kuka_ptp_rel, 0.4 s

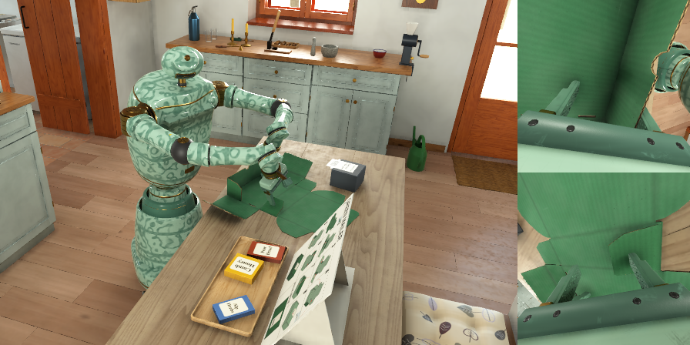R joints 103 12 -84 49 133 -92 61, 676 -45 49, 0 43 -90, 0 -90 -43, 80. L joints 100 22 -85 87 138 -113 13, 512 62 26, -25 -12 -96, -97 0 26, 78. Torso joints 187. Base. Camera 1443 -1240 893, -52 71 -47, 80 60 4

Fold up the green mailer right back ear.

R: PTP_REL {A1 -1.05, A2 -0.72, A3 0.02, A4 -0.84, A5 -0.97, A6 1.00, A7 -0.86}
R: GRIP(80.0)
L: PTP_REL {A1 -0.02, A2 -0.03, A3 0.01, A4 -0.14, A5 0.02, A6 -0.04, A7 -0.09}
L: GRIP(80.9)
